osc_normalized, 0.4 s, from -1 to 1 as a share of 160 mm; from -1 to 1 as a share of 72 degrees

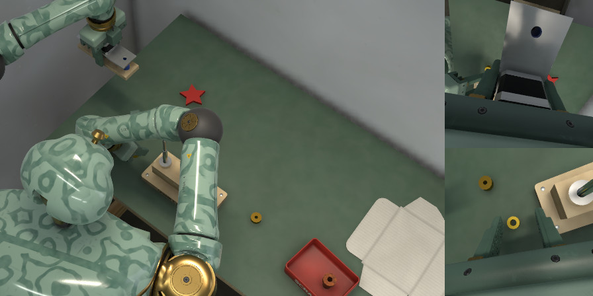R 478 34 76, 47 -26 -84, -47 -88 1, 46. L 612 152 235, 0 0 -100, 94 -33 0, 48. Base. Camera -310 -382 1578, 49 12 -86, 31 -95 4

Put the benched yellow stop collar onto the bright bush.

[0.052, 0.062, -0.160, -0.003, 0.000, 0.142, 0.22, 0.000, 0.000, 0.000, 0.000, 0.000, 0.000, 0.31, 0.000, 0.000, 0.000]
